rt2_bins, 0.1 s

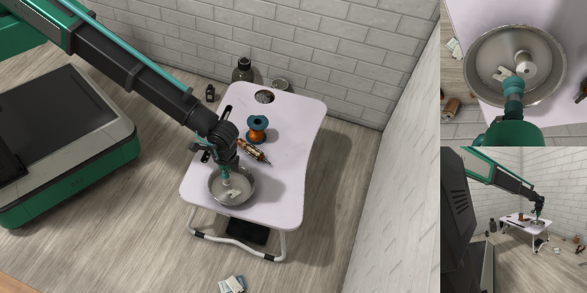R 327 -674 329, 6 0 -100, 73 68 4, 40. Camera -116 -1179 1311, 40 48 -78, 77 -64 0

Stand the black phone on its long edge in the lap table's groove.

0 125 135 130 127 121 114 0
